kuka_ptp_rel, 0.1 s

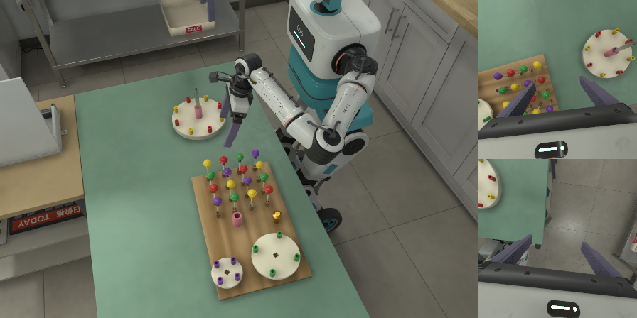R joints 113 79 -89 107 -78 112 -150, 370 -420 232, 0 0 -100, 0 -100 0, 128. L joints 86 49 -69 116 83 -99 55, 465 196 185, 26 -5 -96, -16 -99 1, 116. Torso joints 321. Base. Camera 676 1048 1148, -18 -59 -79, -96 29 0

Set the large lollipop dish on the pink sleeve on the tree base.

R: PTP_REL {A1 -0.12, A2 0.10, A3 -0.08, A4 0.15, A5 -0.09, A6 -0.20, A7 0.00}
L: PTP_REL {A1 -0.53, A2 4.42, A3 -0.14, A4 1.22, A5 0.35, A6 1.12, A7 -0.92}
SET_torso({t1 1.4})
